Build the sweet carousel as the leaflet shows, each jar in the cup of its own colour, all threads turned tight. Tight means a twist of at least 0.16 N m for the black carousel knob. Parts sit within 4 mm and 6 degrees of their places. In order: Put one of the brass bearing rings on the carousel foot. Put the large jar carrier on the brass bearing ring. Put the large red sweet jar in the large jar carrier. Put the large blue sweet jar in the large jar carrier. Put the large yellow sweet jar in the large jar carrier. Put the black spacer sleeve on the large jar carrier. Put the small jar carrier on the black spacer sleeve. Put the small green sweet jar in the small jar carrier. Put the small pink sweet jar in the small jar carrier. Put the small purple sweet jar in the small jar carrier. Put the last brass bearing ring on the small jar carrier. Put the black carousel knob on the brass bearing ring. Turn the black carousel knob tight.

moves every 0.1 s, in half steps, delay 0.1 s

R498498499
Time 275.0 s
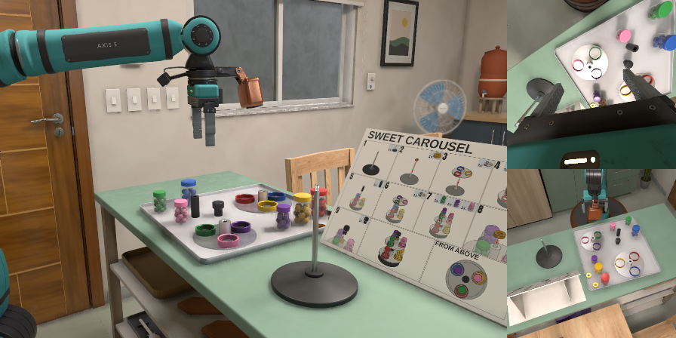C513 R474542486500600500465500594110

E502510
E509535
E517569
E525601
E529619
E529617
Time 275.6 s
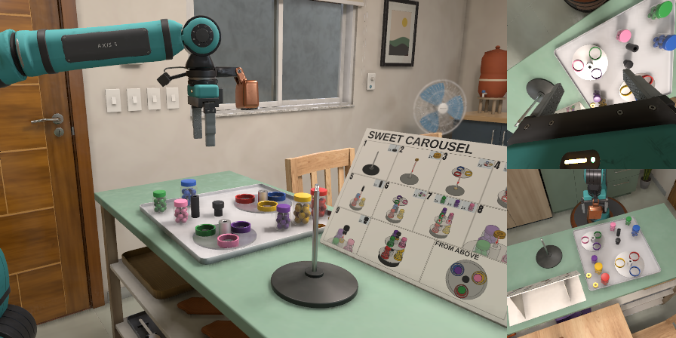C513 R474542486500600500465500594110

E523596
E515561
hold
hold
hold
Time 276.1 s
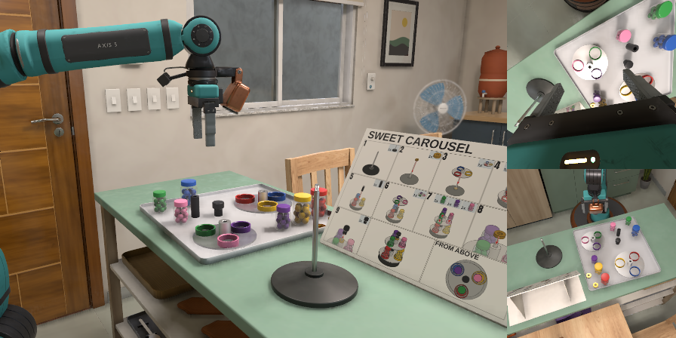C513 R474542486500600500465500594110

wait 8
R496496500
hold
hold
E493498
E474493
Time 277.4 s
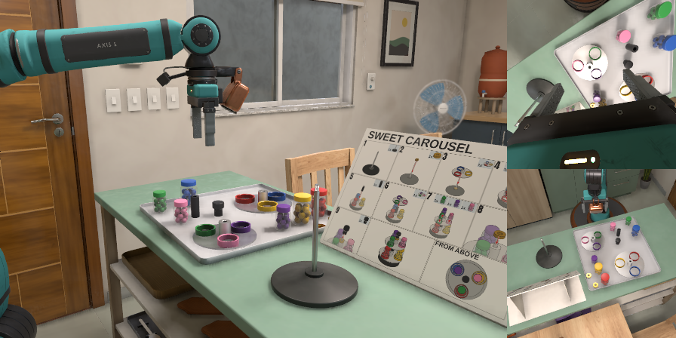C513 R474541486500600500465500594110

E445486
E411477
E379469
E355463
E340459
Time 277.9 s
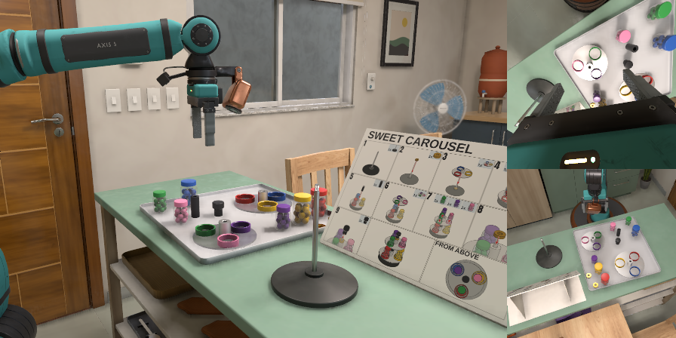C513 R474541486500600500465500594110

E337458
E343460
E361464
E387471
E422480
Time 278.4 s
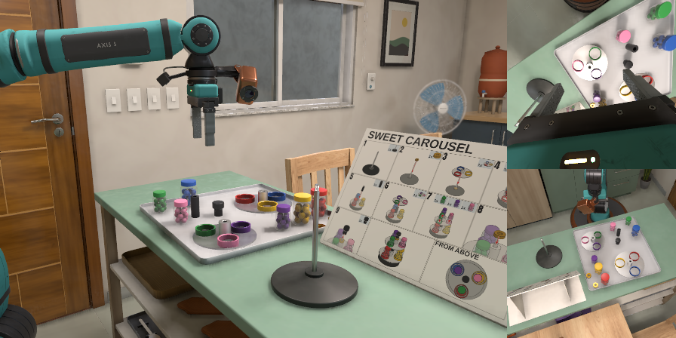C513 R474541486500600500465500594110

hold
hold
hold
hold
hold
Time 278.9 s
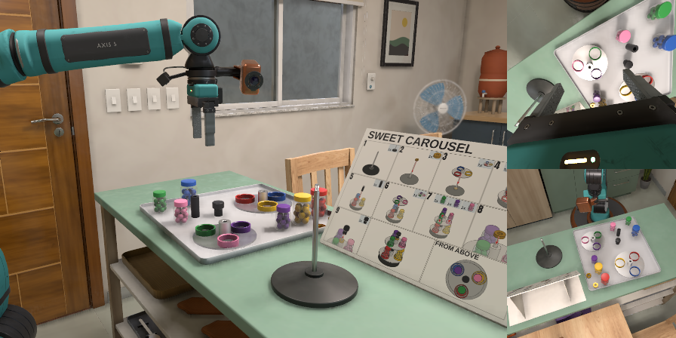C513 R474541486500600500465500594110

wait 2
R510498502500504500460
R528498505500510500460
R562502511501520498460
R593506515499532497461
R612510519499542497500
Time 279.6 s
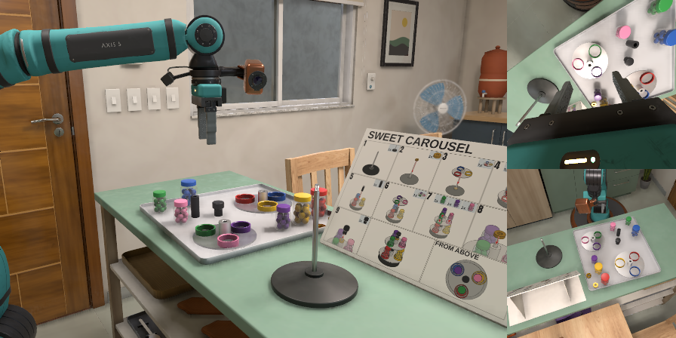C513 R477541487500600500469500595068

R619516519499548498500
R617522519500550498500
R613524519500550498500
R607528517500552498500
R604532518498552496500
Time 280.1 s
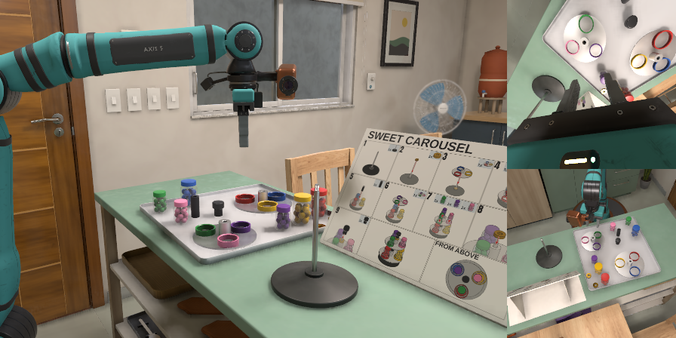C513 R499545490501600500498500600046

R600538516498552496500
R597540517499552496500
R592546517499550498500
R589550514499552498500
R585556515499552498500
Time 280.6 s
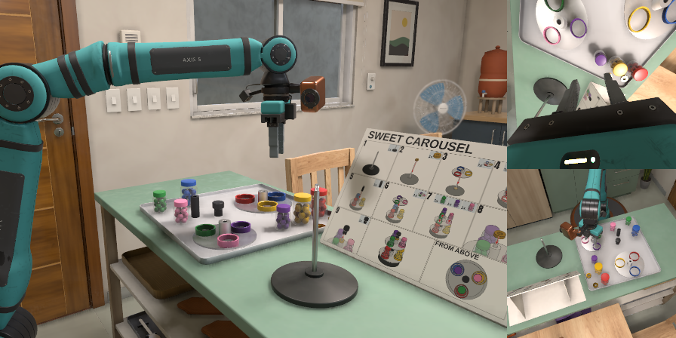C513 R519552494502600498533501595046

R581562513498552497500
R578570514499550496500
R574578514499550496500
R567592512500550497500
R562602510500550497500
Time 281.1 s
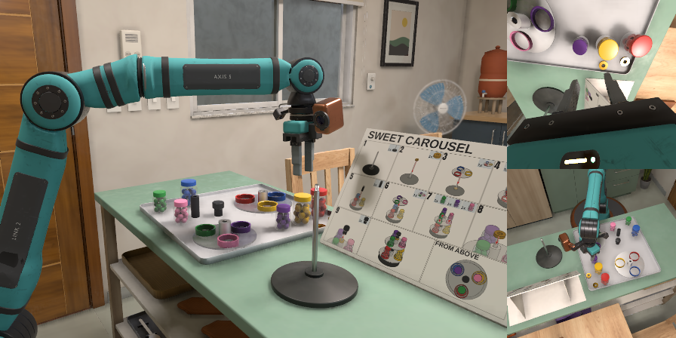C513 R535565496503600497563501578046

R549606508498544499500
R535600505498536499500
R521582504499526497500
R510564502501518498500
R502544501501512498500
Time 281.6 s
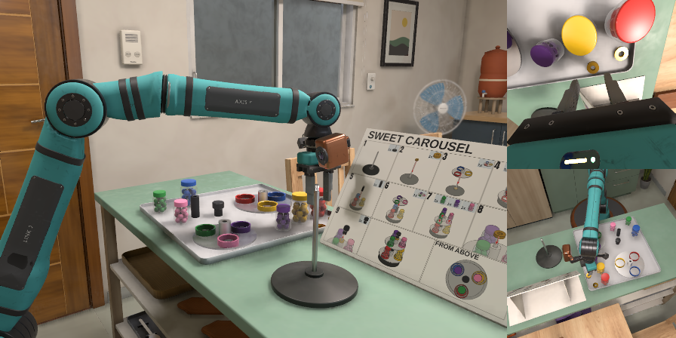C513 R545584498502600495582501557046

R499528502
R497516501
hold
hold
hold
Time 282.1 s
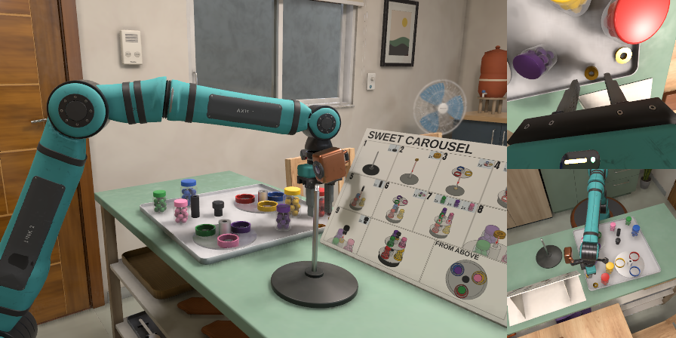C513 R546591498503600496585500553046

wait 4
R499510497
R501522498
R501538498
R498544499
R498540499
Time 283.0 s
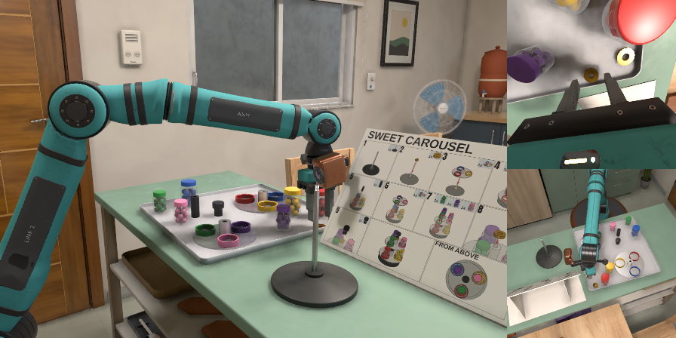C513 R546595498503600496585500553046

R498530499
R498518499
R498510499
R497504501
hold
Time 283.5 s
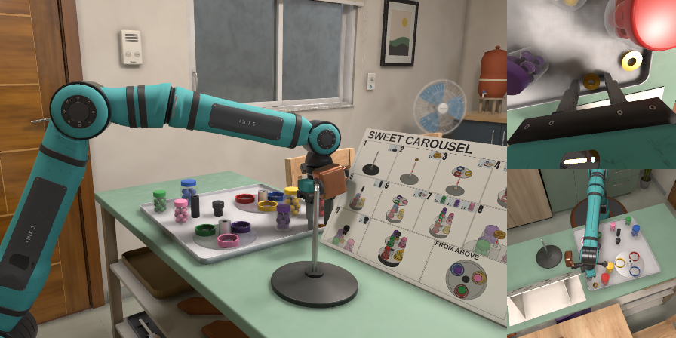C513 R546600497503600496585500553046

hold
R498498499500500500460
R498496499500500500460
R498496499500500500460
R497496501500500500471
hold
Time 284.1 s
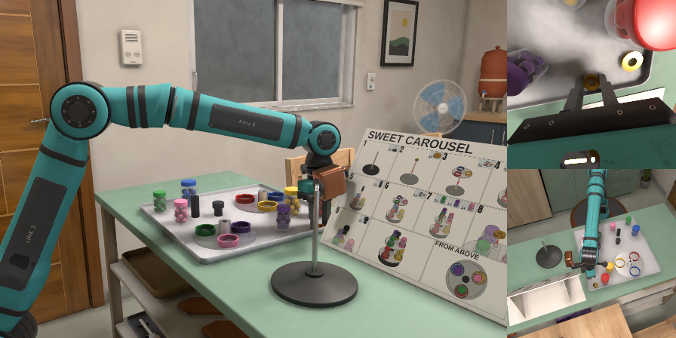C513 R546601498503600496585500553029

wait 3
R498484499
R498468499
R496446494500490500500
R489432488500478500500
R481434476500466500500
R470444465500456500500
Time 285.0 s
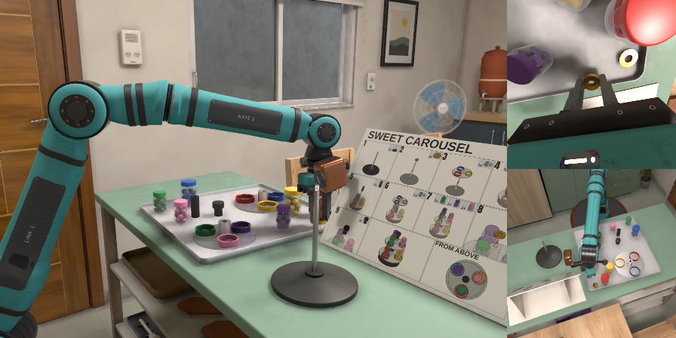C513 R545595497503600496583500556029

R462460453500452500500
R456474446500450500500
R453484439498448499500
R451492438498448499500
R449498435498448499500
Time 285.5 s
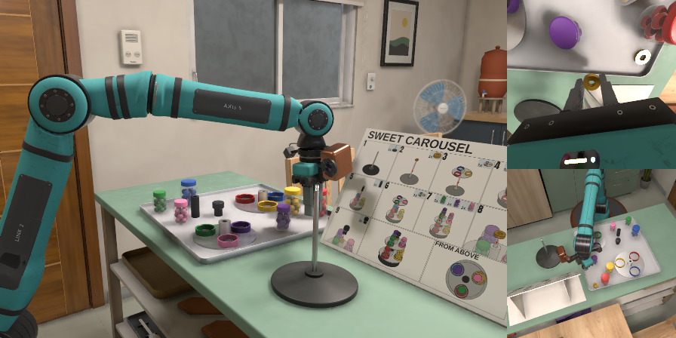C513 R539587488504600497562500579029

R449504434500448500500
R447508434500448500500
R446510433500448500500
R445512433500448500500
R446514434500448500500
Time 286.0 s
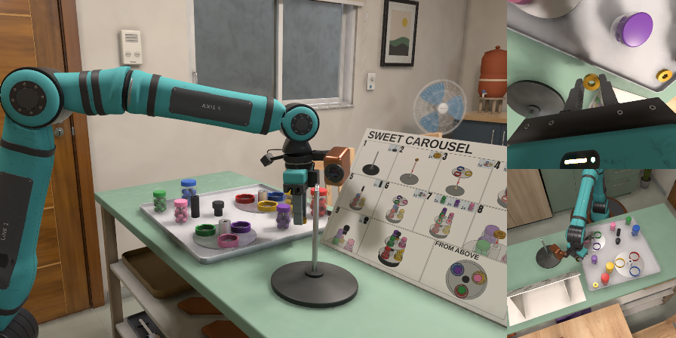C513 R530588476505600498531500595029

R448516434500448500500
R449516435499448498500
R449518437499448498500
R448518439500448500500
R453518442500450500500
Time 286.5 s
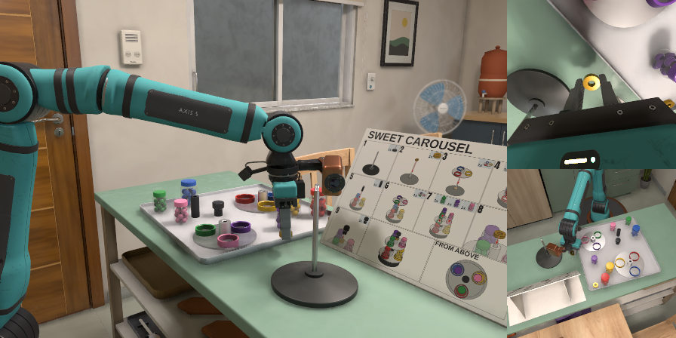C513 R520592463505600500496500600029

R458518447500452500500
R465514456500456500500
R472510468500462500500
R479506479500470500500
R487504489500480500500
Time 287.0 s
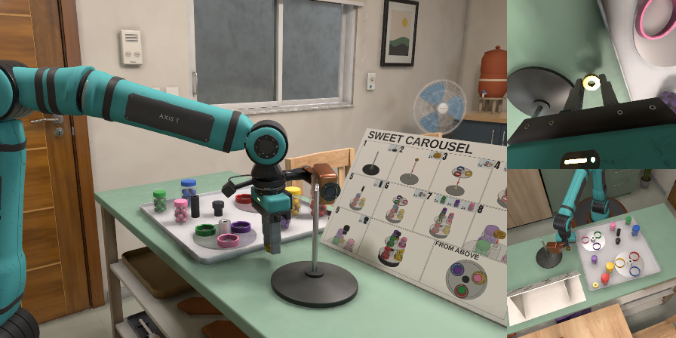C513 R512595453505600502465500594029

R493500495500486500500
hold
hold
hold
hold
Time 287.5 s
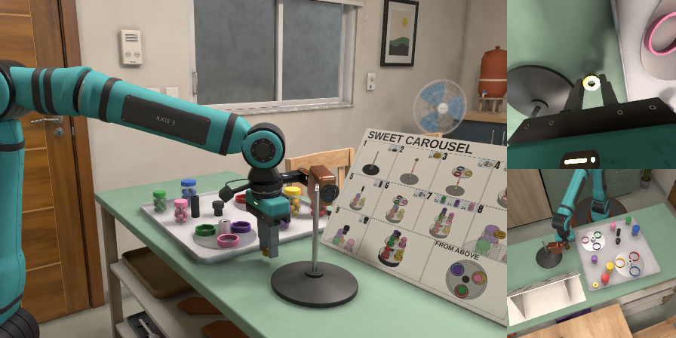C513 R511596452505600503455500590029

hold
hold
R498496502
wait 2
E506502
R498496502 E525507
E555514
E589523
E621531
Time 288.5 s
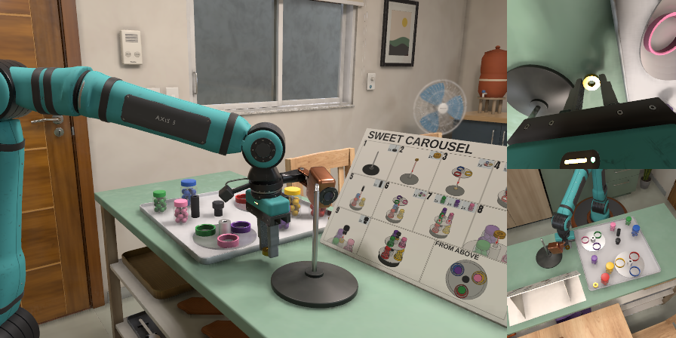C513 R511596452505600503456500590029

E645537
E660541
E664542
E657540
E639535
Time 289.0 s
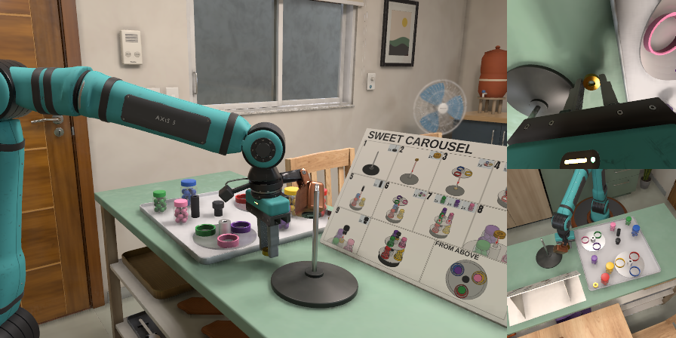C513 R511596452505600503456500590029

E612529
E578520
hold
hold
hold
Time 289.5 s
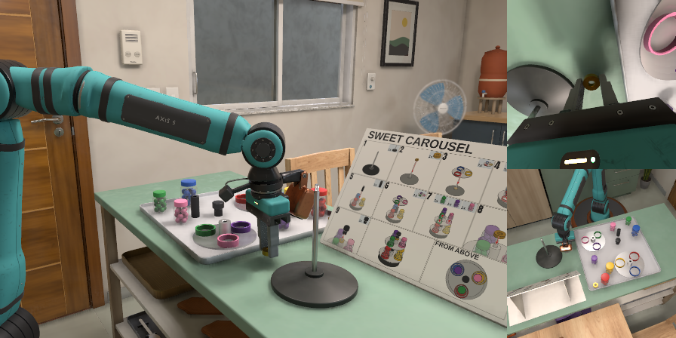C513 R511596452505600503456500590029

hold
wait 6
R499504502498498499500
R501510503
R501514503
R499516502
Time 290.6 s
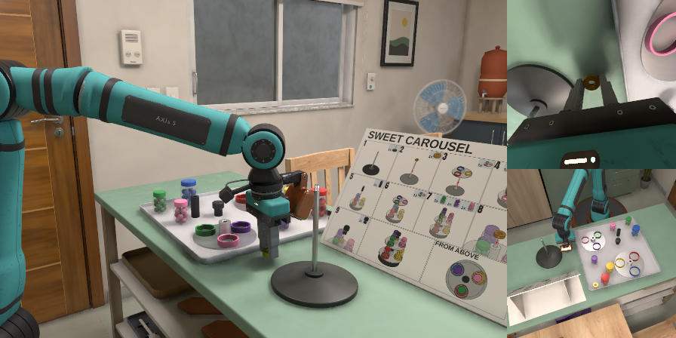C513 R511597452505600502455500589029

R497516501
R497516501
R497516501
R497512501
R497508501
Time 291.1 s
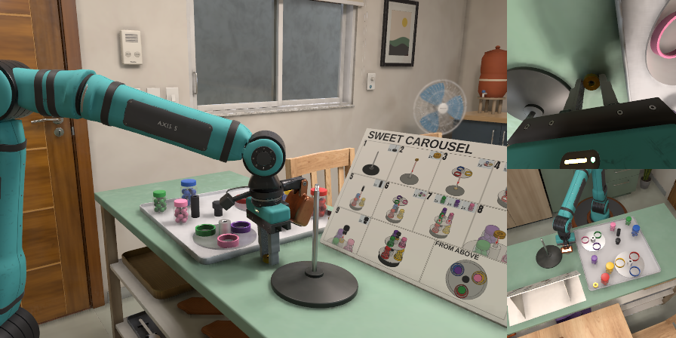C513 R511601452505600502455500589029

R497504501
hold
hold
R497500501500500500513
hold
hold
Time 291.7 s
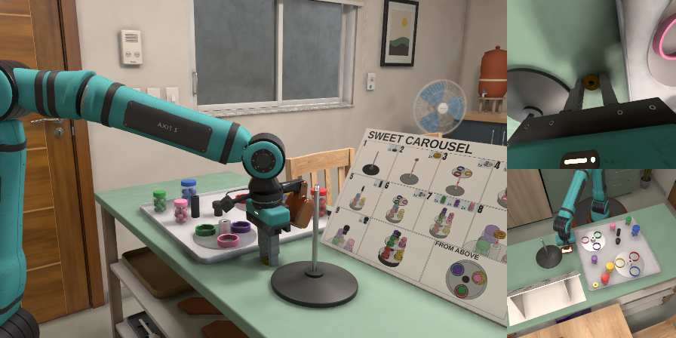C513 R511602452505600502455500589030

hold
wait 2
R499486502500504496500
R499470502500508491500
R499446502502514483500
R497430501502522474500
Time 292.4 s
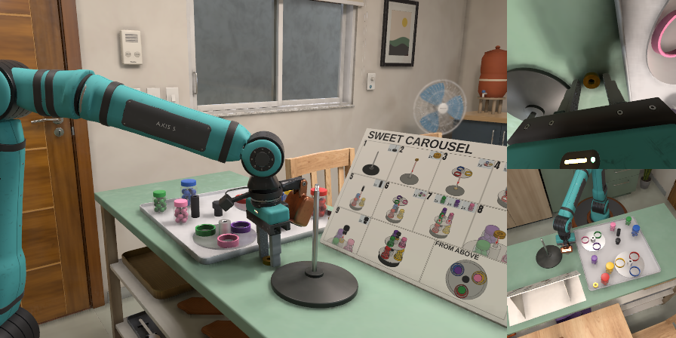C513 R512600452507600502457501590042

R499426502502528468500
R500430500503532462500
R502440501502534460500
R502450501502534461508
R501458502503534459500
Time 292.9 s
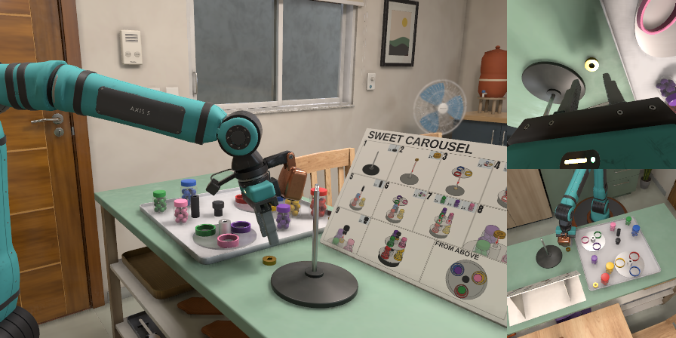C513 R512587452529596500476507597044

R502466502503534460500
R500476502503534460500
R500482502503534460500
R500490500503534460500
R500498498503534460500
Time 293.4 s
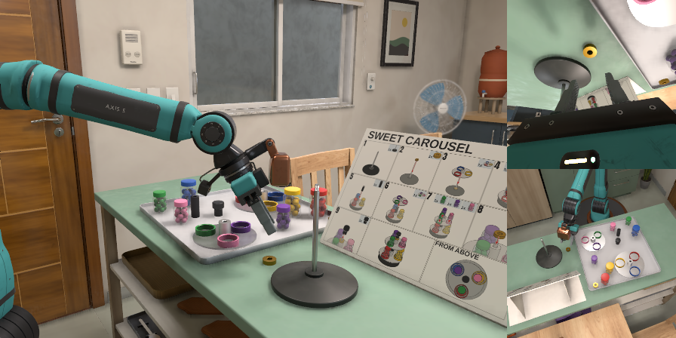C513 R513582452552585493501508600050

R500508498503534460500
R500518498503532462500
R498526500501528466500
R498532500501522471500
R498532500501516479500
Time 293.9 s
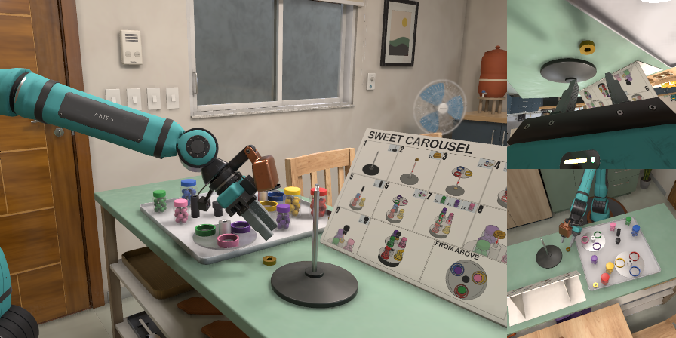C513 R513585451568571481524504597050

R498530501502512485500
R499522498501508489500
R498514501
R498506501
hold
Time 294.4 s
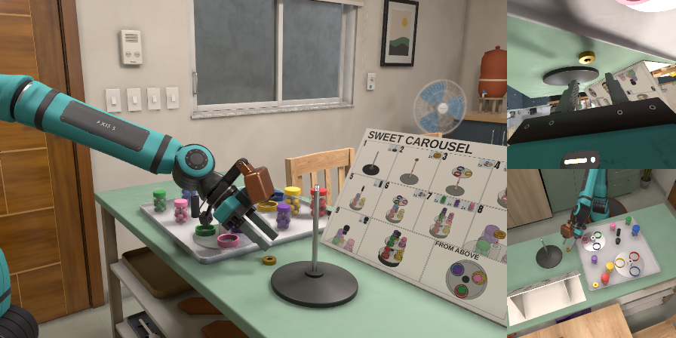C513 R513590451573564476530501595050

hold
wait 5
R497508499
R497522499
R499536498
R500542500500502500500
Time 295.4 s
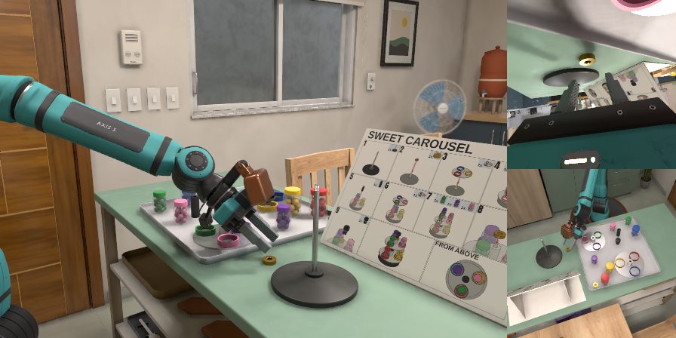C513 R513592451573564476531500595050

R500536500
R498528501
R498518501
hold
R498504501
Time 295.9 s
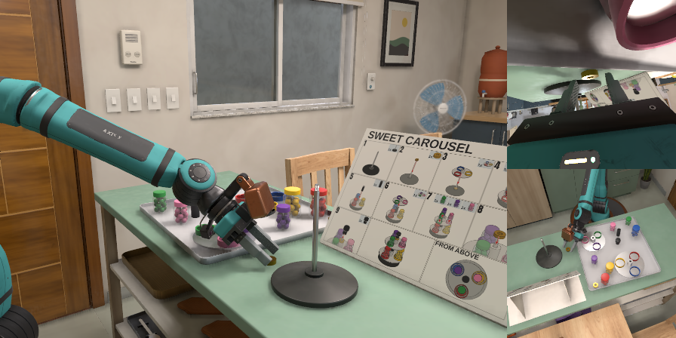C513 R513599451573564476531500595050

hold
hold
R497498499500500500460
R497498499500500500460
R497498499502500499460
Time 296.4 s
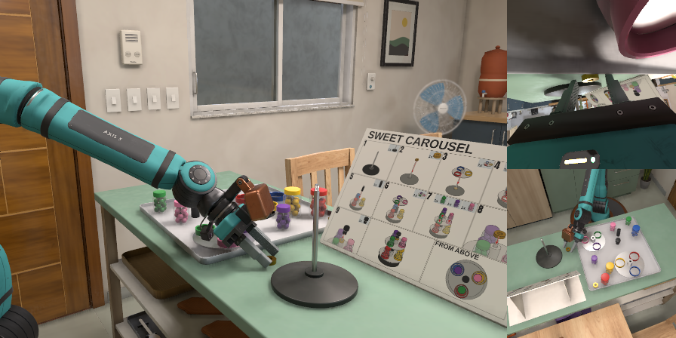C513 R513599451573564476531500595047

R498498501502500499471
hold
hold
R498482501
R499462498
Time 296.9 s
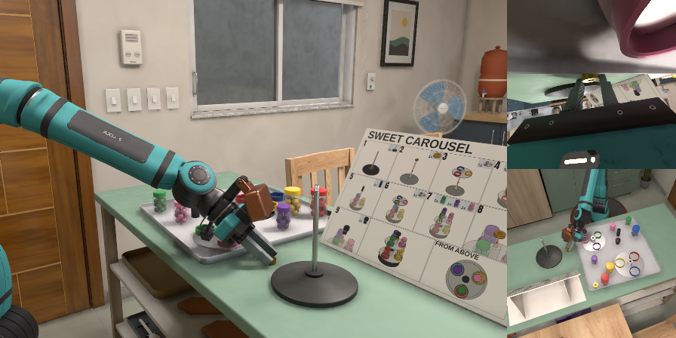C513 R513599451573564476531500595029

R503424495
R505392490
R513366481499502498500
R518354473
R528350463
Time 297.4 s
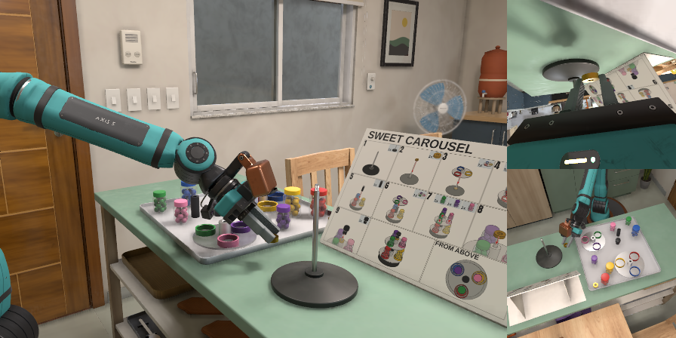C513 R514586450573564476531500595029

R533352455500502500500
R540358449500502500500
R542368443498504501500
R541386446
R538406451499504498500
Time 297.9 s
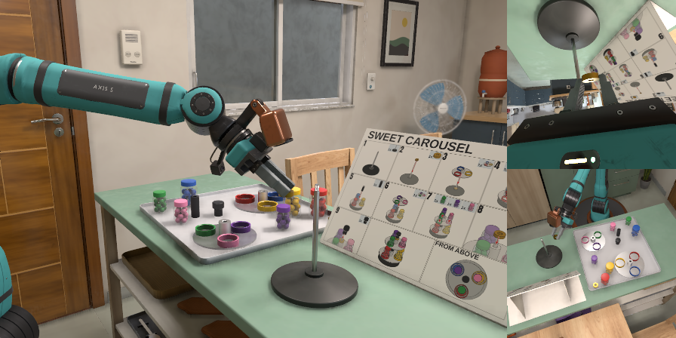C513 R522556441572565475533500594029

R528432460
R520450472
R510470481499502498500
R507482489
hold
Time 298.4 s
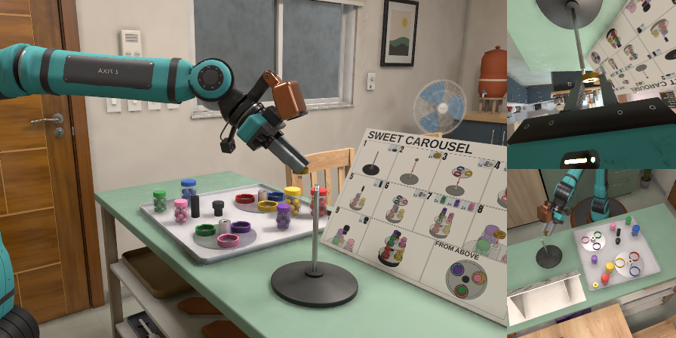C513 R527545434572564474535500594029

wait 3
R496496501
hold
hold
E494499
E475495
E445489
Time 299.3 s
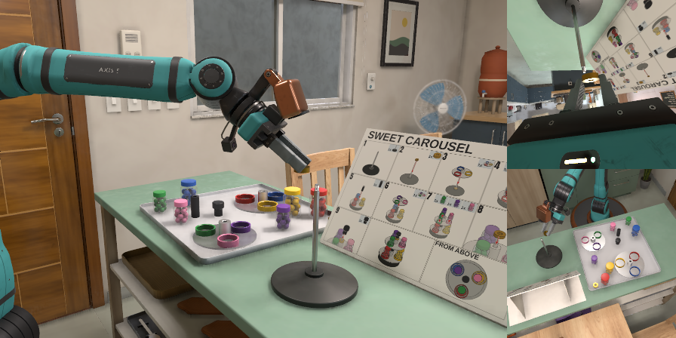C513 R527545433572564473535500594029

E410483
E379477
E355472
E341469
E336468
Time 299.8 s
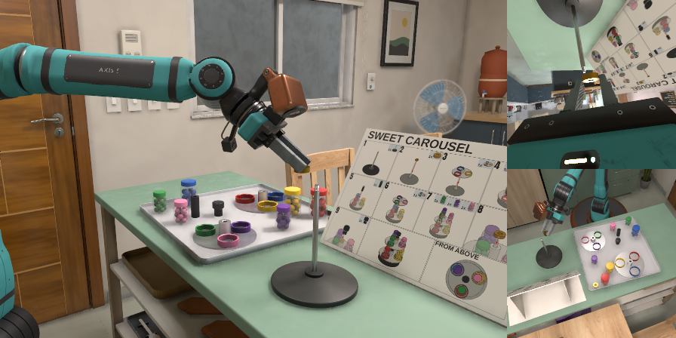C513 R527545433572564473535500594029

E343470
E360473
E387479
E422485
hold
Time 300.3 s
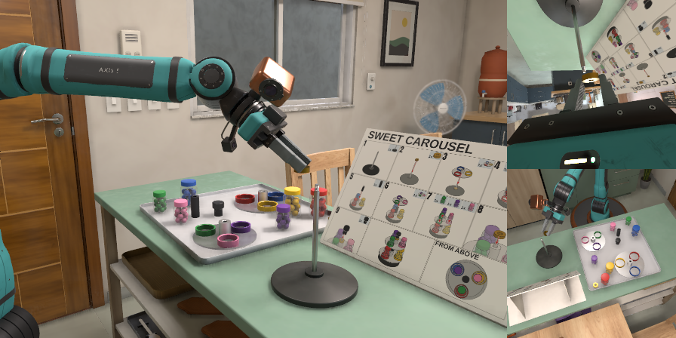C513 R527545433572564473535500594029

hold
hold
hold
hold
hold
hold
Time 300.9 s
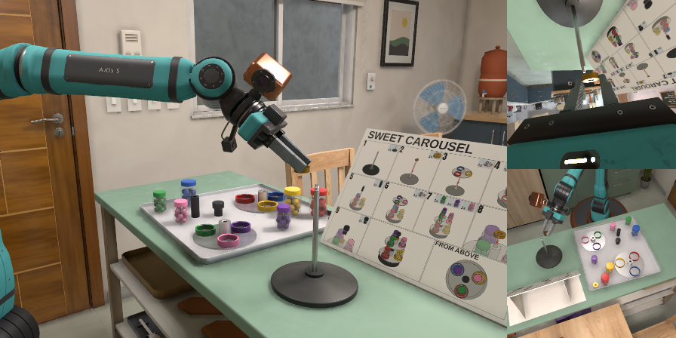C513 R527545433572564473535500594029

R509496491
R518498480
R530500469
R533504463
R526508470
R516514481
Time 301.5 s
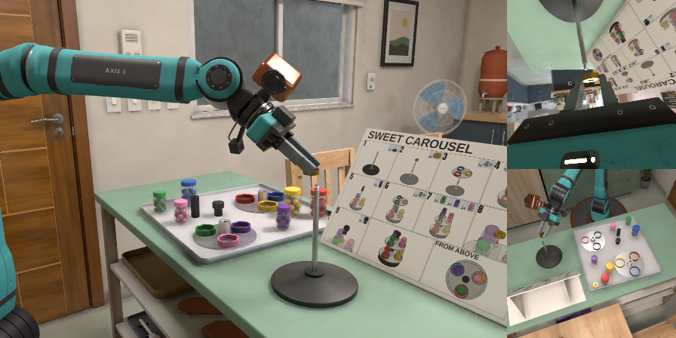C513 R532545429572564473535500594029

R507516491
R500518496498500500500
R498522498
R498526500
R496532502
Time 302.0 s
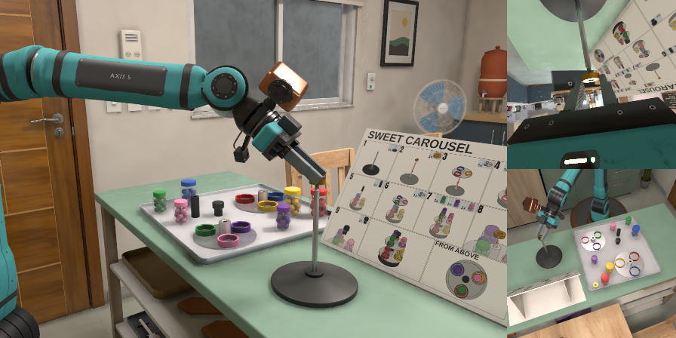C513 R534549427572564473535500594029

R496540502
R496562502
R498586500
R498610500
R498620500
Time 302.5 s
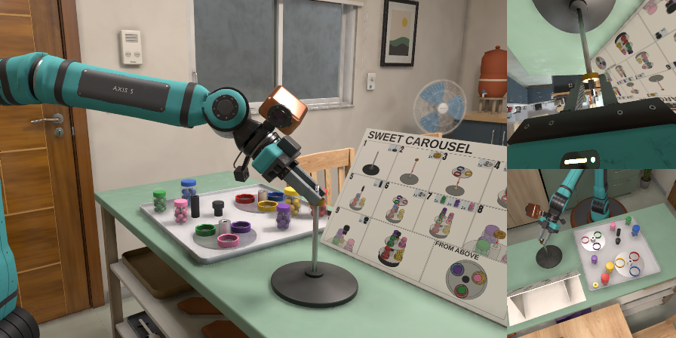C513 R533560427572564473535501594029

R496622500
R496618502
R496604502
R496588502
R496566502
